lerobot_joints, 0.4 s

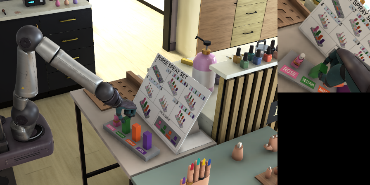R joints 27 12 -5 116 54 36 -87, 467 -140 100, 4 1 -100, 97 25 4, 8, tips 15 33 123, 15 68 125, 7 45 63, -10 42 56, -22 42 51. Torso joints 558. Base. Camera -84 -1344 1033, 39 76 -51, 89 -45 1
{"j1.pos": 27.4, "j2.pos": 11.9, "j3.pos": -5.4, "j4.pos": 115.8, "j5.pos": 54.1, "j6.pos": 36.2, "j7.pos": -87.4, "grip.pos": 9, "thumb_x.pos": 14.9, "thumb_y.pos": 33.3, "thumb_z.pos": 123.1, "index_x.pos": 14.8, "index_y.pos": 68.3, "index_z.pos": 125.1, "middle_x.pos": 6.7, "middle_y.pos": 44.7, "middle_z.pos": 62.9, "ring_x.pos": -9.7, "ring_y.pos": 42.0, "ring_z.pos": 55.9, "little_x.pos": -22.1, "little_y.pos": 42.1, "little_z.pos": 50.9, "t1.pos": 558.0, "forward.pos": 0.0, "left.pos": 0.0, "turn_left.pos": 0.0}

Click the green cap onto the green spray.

{"j1.pos": 26.6, "j2.pos": 11.5, "j3.pos": -5.7, "j4.pos": 115.2, "j5.pos": 51.8, "j6.pos": 36.8, "j7.pos": -84.5, "grip.pos": 0, "thumb_x.pos": 20.5, "thumb_y.pos": 70.1, "thumb_z.pos": 104.3, "index_x.pos": 22.9, "index_y.pos": 25.9, "index_z.pos": 104.4, "middle_x.pos": 6.7, "middle_y.pos": 44.8, "middle_z.pos": 62.8, "ring_x.pos": -9.8, "ring_y.pos": 42.2, "ring_z.pos": 55.8, "little_x.pos": -21.8, "little_y.pos": 42.1, "little_z.pos": 50.7, "t1.pos": 556.8, "forward.pos": -0.1, "left.pos": 0.0, "turn_left.pos": 0.0}
